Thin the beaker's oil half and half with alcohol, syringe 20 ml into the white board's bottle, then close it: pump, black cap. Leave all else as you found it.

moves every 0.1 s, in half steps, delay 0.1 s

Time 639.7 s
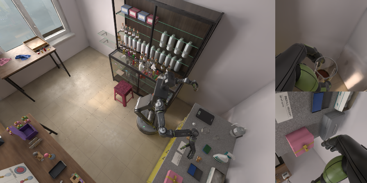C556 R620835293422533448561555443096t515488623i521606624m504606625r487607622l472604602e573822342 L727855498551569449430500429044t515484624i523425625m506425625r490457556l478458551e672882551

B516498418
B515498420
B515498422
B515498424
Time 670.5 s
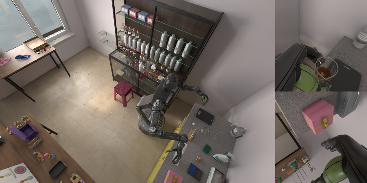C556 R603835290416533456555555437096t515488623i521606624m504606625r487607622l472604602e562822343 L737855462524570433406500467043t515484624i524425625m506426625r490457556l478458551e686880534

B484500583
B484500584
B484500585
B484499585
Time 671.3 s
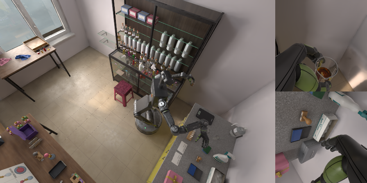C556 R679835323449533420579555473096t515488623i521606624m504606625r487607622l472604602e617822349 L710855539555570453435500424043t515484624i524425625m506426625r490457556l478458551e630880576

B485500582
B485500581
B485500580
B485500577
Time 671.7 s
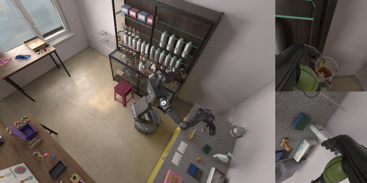C556 R711835357473533410583555496096t515488623i521606624m504606625r487607622l472604602e641822362 L680855572565570470458500409043t515484624i524425625m506426625r490457556l478458551e597880585

B485500574
B486500572
B487500569
B488500566
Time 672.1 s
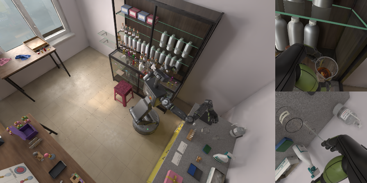C556 R726835384491533406583555512096t515488623i521606624m504606625r487607622l472604602e659822378 L655855590570570483476501403043t515484624i524425625m506426625r490457556l478458551e567880586

B488500562
L497498500 B489500559
B490500554
B490500550
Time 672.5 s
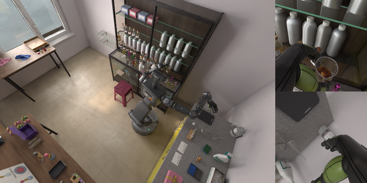C556 R735835412508533406579555526096t515488623i521606624m504606625r487607622l472604602e671822394 L628855601572570496494501400043t515484624i524425625m506426625r490457556l478458551e542880582

Lt503478496m499510498 B491500546
B492500541
B493500536
B494500532
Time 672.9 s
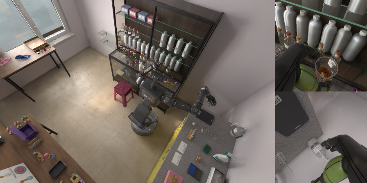C556 R739835432520533408575555536096t515488623i521606624m504606625r487607622l472604602e677822406 L608855606571570506507500400043t516484625i524425625m505426625r490457556l478458551e526880576

B495500527
B496500521
B497501516
B498501511
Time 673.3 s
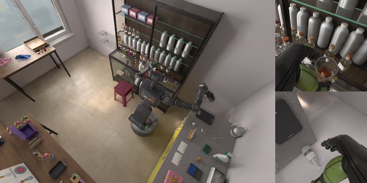C556 R740835444527533410572555542096t515488623i521606624m504606625r487607622l472604602e680822413 L597855608571570511515501401043t516484625i524425625m505426625r490457556l478458551e517880572

B499500506
Lt501478495
hold
hold
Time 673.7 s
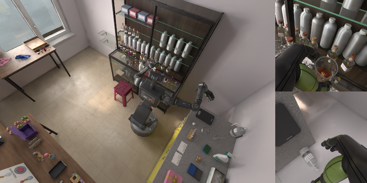C556 R740835445528533410572555542096t515488623i521606624m504606625r487607622l472604602e680822414 L596855608571570511515501401043t516484624i524425625m505426626r490457556l478458551e516880572

hold
hold
Lt500479496
hold
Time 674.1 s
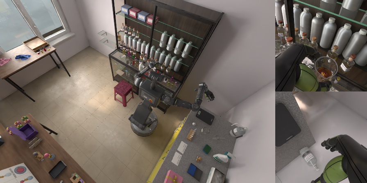C556 R740835445528533410572555542096t515488623i521606624m504606625r487607622l472604602e680822414 L596855608571570511515501401043t515484624i524425625m505426626r490457556l478458551e516880572

L500500497
L509506495500502500500
L520518490500504500500
L539532481500508500500
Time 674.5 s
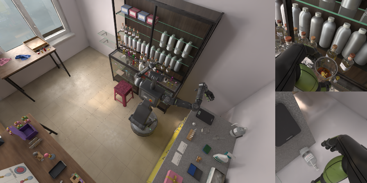C556 R740835445528533410572555542096t515488623i521606624m504606625r487607622l472604602e680822414 L599857607571570510514501401043t515484624i524425625m505426626r490457556l478458551e517881571

L554544473499510499500
L563552471499512499500
L567554470501512499500
L568554469501512499500
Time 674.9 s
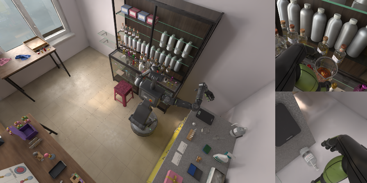C556 R740835445528533410572555542096t515488623i521606624m504606625r487607622l472604602e680822414 L613869601572570504505500400043t515484624i524425625m505426626r490457556l478458551e523887566

L567554467500512500500e527518479
L567556467499512499500e527516479
L567554470500512497500
L567554470500514500500
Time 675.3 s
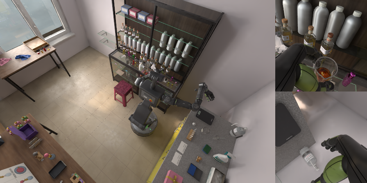C556 R740835445528533410572555542096t515488623i521606624m504606625r487607622l472604602e680822414 L628881594572569497496500400043t515484624i524425625m505426626r490457556l478458551e529891561

L567554467500514500500
L567554467499512499500
L566554468499512499500e535504485
L563550471501512499500e528490502
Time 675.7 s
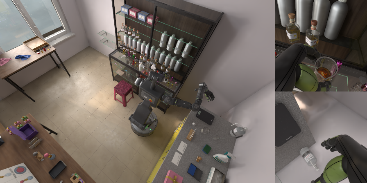C556 R740835445528533410572555542096t515488623i521606624m504606625r487607622l472604602e680822414 L644894586571570489486500401043t514484624i524425625m505426626r490457556l478458551e536894556

L554542476501510499500e527490503
L536528484499506499500e524494497
L520516490499504499500
hold
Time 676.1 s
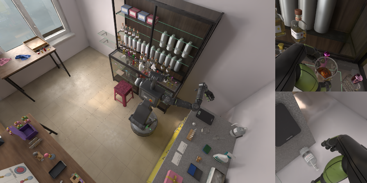C556 R740835445528533410572555542096t515488623i521606624m504606625r487607622l472604602e680822414 L653902582571569485480500402043t514484624i524425625m505426626r490457556l478458551e541892556

L499500499
hold
hold
hold
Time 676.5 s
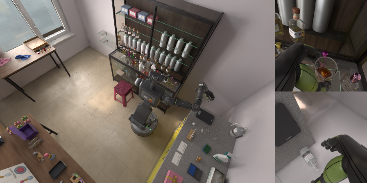C556 R740835445528533410572555542096t515488623i521606624m504606625r487607622l472604602e680822414 L653902582571569485480500402043t514484624i524425625m505426626r490457556l478458551e541892556

hold
hold
L497516500
L497536500
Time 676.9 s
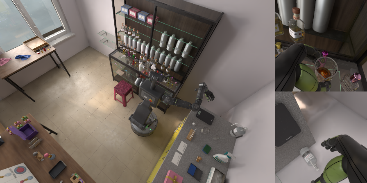C556 R740835445528533410572555542096t515488623i521606624m504606625r487607622l472604602e680822414 L654904582571569485480500402043t515484624i524425625m505426626r490457556l478458551e541893555

L497544500
L497540500
L497530500
L497514500
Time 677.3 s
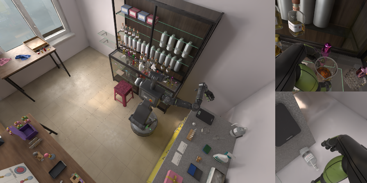C556 R740835445528533410572555542096t515488623i521606624m504606625r487607622l472604602e680822414 L653913582571569485480500402043t514484624i524425625m505426626r490457556l478458551e540895552

L497502500
hold
L497498500
hold
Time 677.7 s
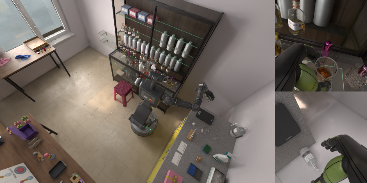C556 R740835445528533410572555542096t515488623i521606624m504606625r487607622l472604602e680822414 L653913582571569485480500402043t514484624i524425625m505426626r490457556l478458551e539895552

hold
L499500499
L499504499
L497506500
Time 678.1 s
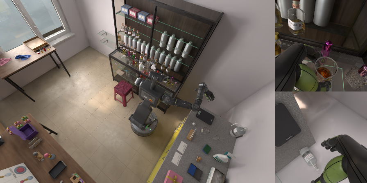C556 R740835445528533410572555542096t515488623i521606624m504606625r487607622l472604602e680822414 L654914582571569485480500402043t514484624i524425625m505426626r490457556l478458551e540896552

L496508498
L496508498
L497496500
hold
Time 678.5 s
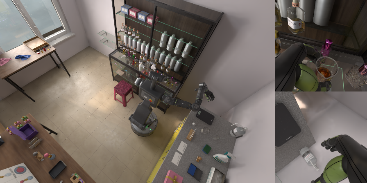C556 R740835445528533410572555542096t515488623i521606624m504606625r487607622l472604602e680822414 L654915582571569485480500402043t515484624i524425625m506426626r490457556l478458551e539896551

hold
L497498500
hold
hold
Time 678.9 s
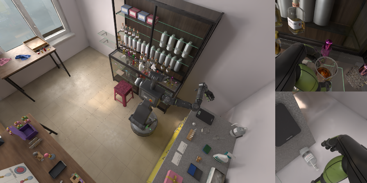C556 R740835445528533410572555542096t515488623i521606624m504606625r487607622l472604602e680822414 L654915582571569485480500402043t515484624i524425625m505426626r490457556l478458551e540896551

hold
hold
hold
hold
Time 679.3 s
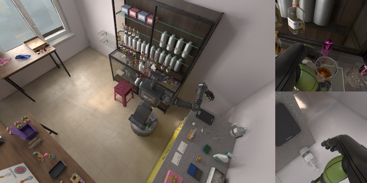C556 R740835445528533410572555542096t515488623i521606624m504606625r487607622l472604602e680822414 L654915582571569485480500402043t515484624i524425625m505426626r490457556l478458551e540896551

hold
Lt500483497i499509499m500508497
Lt500494499i500503499m500503499
Lt500501500i500499500m500499500
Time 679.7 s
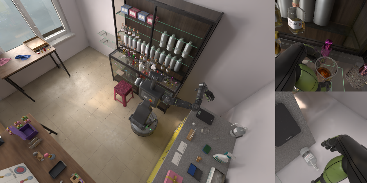C556 R740835445528533410572555542096t515488623i521606624m504606625r487607622l472604602e680822414 L654915582571569485480500402044t514484624i524424625m506425625r490457556l478458551e539896552

Lt500503500i500497500m500497500
Lt500504500i500495500m500495500
Lt500508500i500490500m500489500r500502503l500501501
Lt500506500i500493500m500491500r500502506l501502505
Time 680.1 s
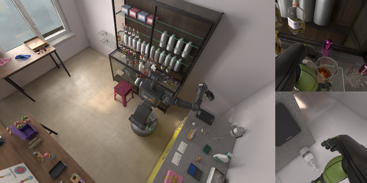C556 R740835445528533410572555542096t515488623i521606624m504606625r487607622l472604602e680822414 L654915582571569485480500402054t514489624i524419625m506420625r490458556l478458551e539896551

Lt501503500m501495500r500501505l500502504
Lr500501503l501502504
Lr500500502l500501504
Lr500500502
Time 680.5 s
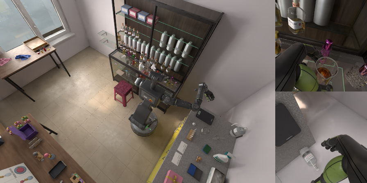C556 R740835445528533410572555542096t515488623i521606624m504606625r487607622l472604602e680822414 L654915582571569485480500402062t515492624i524415625m506415625r490460562l479461556e539896551

L492492500r500500502
L484486500r500500502l501500502
L474476504r500500502
L467468508r500500502
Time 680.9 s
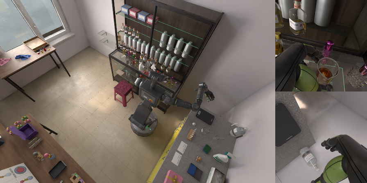C556 R740835445527533410572555542096t515488623i521606624m504606625r487607622l472604602e680822414 L651912583571569485480500402062t515492624i524415625m507415625r490460564l479461559e537896552

L470472505
L479480503
L481480506500498500500
L479476513500494500500
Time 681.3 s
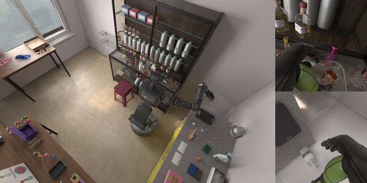C556 R740835445528533410572555542096t515488623i521606624m504606625r487607622l472604602e680822414 L646907584571569486480500402062t515492624i524415625m507415625r490460565l479461559e533896554

L466464522500488503500
L450450531498482504500e486488518
L438440539497478503500e482486522
L431440543497476503500e480486523
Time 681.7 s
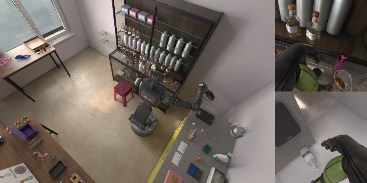C556 R740835445528533410572555542096t515488623i521606624m504606625r487607622l472604602e680822414 L636897591571570494493499400062t515492624i524415625m507415625r490460565l479461559e530894558

L427448544498476504500
L421456544498476504500
L418460543497476503500
L417464545497476503500e465486518
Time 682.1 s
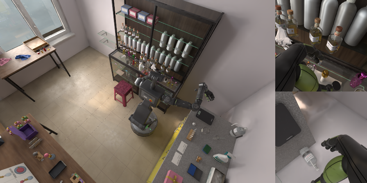C556 R740835445527533410572555542096t515488623i521606624m504606625r487607622l472604602e680822414 L619887601569572506512497401062t515492624i524415625m507415625r490460565l479461559e524891561

L415466546498476504500e465482521
L415464546498476504500e468482518
L417464545497476503500e471482515
L417464545497476503500e472480517
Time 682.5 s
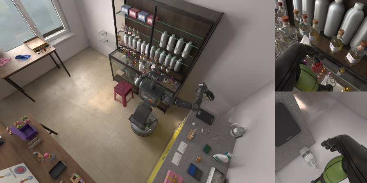C556 R740835445528533410572555542096t515488623i521606624m504606625r487607622l472604602e680822414 L601880612565574517530495405062t515492624i524415625m507415625r490460565l479461559e516888565

L417464545498476504500e472480517
L415466546497476505500e473478518
L415464546497476505500e475476517
L417464545498476504500e474474515
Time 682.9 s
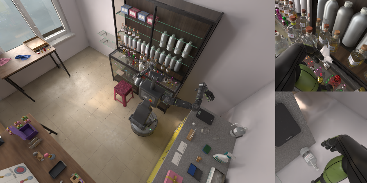C556 R740835445527533410572555542096t515488623i521606624m504606625r487607622l472604602e680822414 L583872622559576527547495412062t515492624i524415625m507415625r490460566l479461559e509883569

L417464545498474504500e474474515
L415466546497474503500e476474516
L415464546497476503500e476472516
L417464545498476504500e476470516
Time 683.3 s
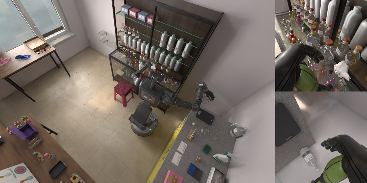C556 R740835445528533410572555542096t515488623i521606624m504606625r487607622l472604602e680823414 L564865633551578536563494422062t515492624i524415625m507415625r490460566l479461559e503877572

L415464546498474504500e478468514
L416466547498474504500
L418464546498476504500
L417466545498476504500
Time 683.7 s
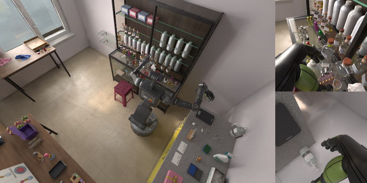C556 R740835445528533410572555542096t515488623i521606624m504606625r487607622l472604602e680822414 L546858643541580543576495436062t515492624i524415625m507415625r490460566l479461559e499870575

L421466544498476504500
L428468540497478503500
L447476528499484501500
L465484518501490501500
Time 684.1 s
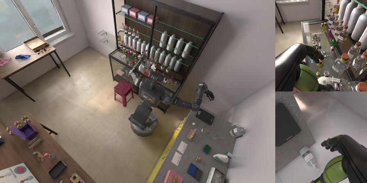C556 R740835445528533410572555542096t515488623i521606624m504606625r487607622l472604602e680822414 L530851653532582547586496449062t515492624i524415625m507415625r490460566l479461559e497864578

L483492507501494501500
Le496494501
L499498499
hold
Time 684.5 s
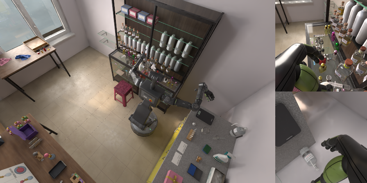C556 R740835445528533410572555542096t515488623i521606624m504606625r487607622l472604602e680822414 L529851653531582548587496450062t515492624i524415625m507415625r490460566l479461559e496863578

hold
hold
hold
L500498497
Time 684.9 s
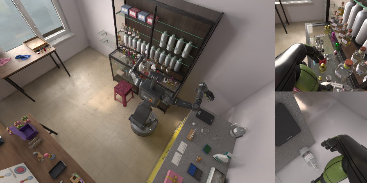C556 R740835445528533410572555542096t515488623i521606624m504606625r487607622l472604602e680822414 L529850653531582548587496450062t515492624i524415625m507415625r490460566l479461559e496863578

hold
hold
hold
hold
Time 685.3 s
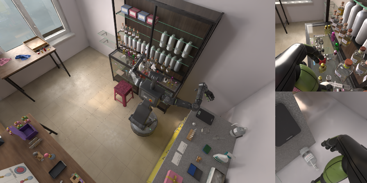C556 R740835445528533410572555542096t515488623i521606624m504606625r487607622l472604602e680822414 L529850653531582548587496450062t515492624i524415625m507415625r490460566l479461559e496863578

Ri501500500r500494501l500499500
Ri502500500m501500500r500467498l502482507
Rm502500500r502438474l505451500
Ri502500500m502500500r502443453l507437475
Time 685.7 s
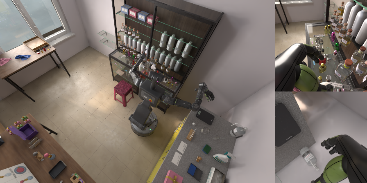C556 R740835445528533410572555542096t515488623i523605624m505606625r486572619l473585609e680822414 L529850653531582548587496450062t515492624i524415625m507415625r490460566l479461559e496863578

Rr503467451l505454453
Rr502492470l503481460
Rr500499490l500499479
Rl501500496
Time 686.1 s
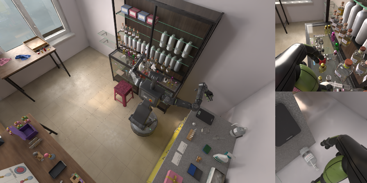C556 R740835445528533410572555542096t515488623i524605624m506606625r490540570l478538563e680822414 L529850653531582548587496450062t515492624i524415625m507415625r490460566l479461559e496863578

R496500501501498501500t500510501i500486501m500489500r500501496l501501496
R490506509503496503500t500512501i500485501m500488500
R482514522507492507500t500513501i500487500m500488500
R471526539510484515500t500512500i500489500m500488500r500500499
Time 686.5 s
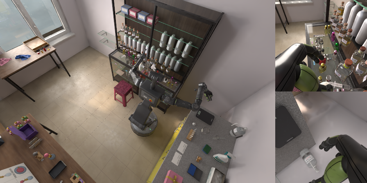C556 R738837448530536412569556546079t515499624i524591625m506595625r490540567l479539560e680823414 L529850653531582548587496450062t515492624i524415625m507415625r490460566l479461559e496863578

R462534550514480519500t500513500i500488500m500488500
R458538556516478521500t500512500i500488500m500488500
R458540558517476519500t500512500i500489500m500488500
R457542557517476522500t500511500i500495500m500488500
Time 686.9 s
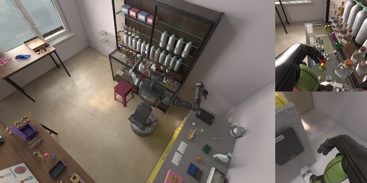C556 R729847462538552424548559565047t515515624i524576625m506579625r490540566l479539559e681824415 L529851653531582548587496450062t515492624i524415625m507415625r490460566l479461559e496863578

R458540556517478522500i500495500m500495500
R460540557517478522500t500502500m500496500
R458540558517476522500i500498500
R460542557519476521500t500507499i499495499m500494499r500500498l500500499
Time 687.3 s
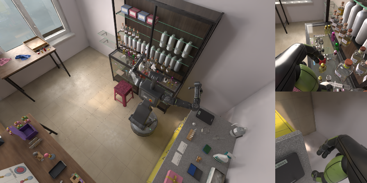C556 R721856474540566436529557577038t515519624i524572625m506573625r490540566l479539559e681825416 L529850653531582548587496450062t515492624i524415625m507415625r490460566l479461559e496863578

R458542556519476521500t500502500i500498500m500499500r500500499l500501500e501500504
R460540554517478522500i500501500l500500501
R461540556517478522500r500500501l500500501
R460542557517476522500i500502500
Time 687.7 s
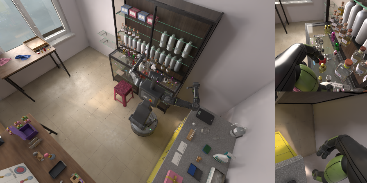C556 R712866487538579452505549587035t515522624i524572625m506572625r490540566l479539560e682825418 L529850653531582548587496450062t515492624i524415625m507415625r490460566l479461559e496863578

R460542557517476522500
R461544556517476522500
R463544557519476521500
R463542557519476521500
